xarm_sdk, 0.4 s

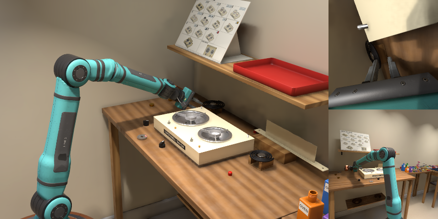R 907 -122 50, 76 -35 -54, -49 23 -84, 27. Base. Camera -628 -1350 826, 67 64 -38, 69 -72 -1
arm.set_servo_cartesian([906.9, -122.1, 49.5, -122.7, 0.1, -114.7])
arm.set_gripper_position(206)
base.move(0.0, 0.0, 0.0)

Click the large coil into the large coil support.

arm.set_servo_cartesian([929.7, -132.2, 47.2, -122.8, -0.4, -114.2])
base.move(0.0, -0.1, 0.0)
